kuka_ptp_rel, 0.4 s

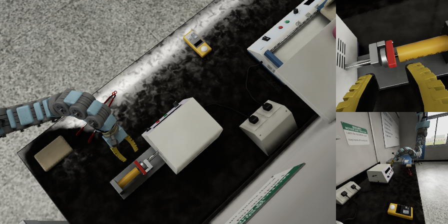R joints 38 11 -12 24 -58 -32 34, 567 -470 939, 1 -70 -71, -100 -2 0, 41. Torso joints 252. Base. Camera 512 -766 2284, 21 23 -95, 76 -65 1

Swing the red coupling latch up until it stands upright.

PTP_REL {A1 4.72, A2 0.05, A3 0.28, A4 -1.97, A5 3.53, A6 2.20, A7 3.48}
GRIP(30.0)
